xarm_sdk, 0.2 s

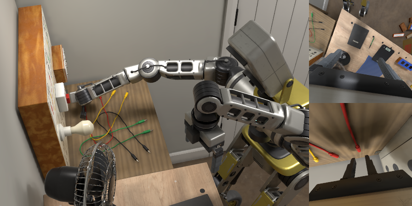R 508 -648 42, -17 -74 -66, 97 -22 0, 28. L 437 162 472, 0 0 -100, 0 100 0, 110. Base. Camera 870 705 1367, -33 -61 -72, -87 50 -2
right.set_servo_cartesian([508.1, -647.8, 42.0, 180.0, 49.0, 77.1])
right.set_gripper_position(219)
left.set_servo_cartesian([436.6, 162.3, 472.1, -180.0, 0.1, -179.9])
left.set_gripper_position(850)
base.move(0.0, 0.0, 0.0)

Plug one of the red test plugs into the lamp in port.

right.set_servo_cartesian([511.4, -636.9, 31.7, 180.0, 49.0, 76.7])
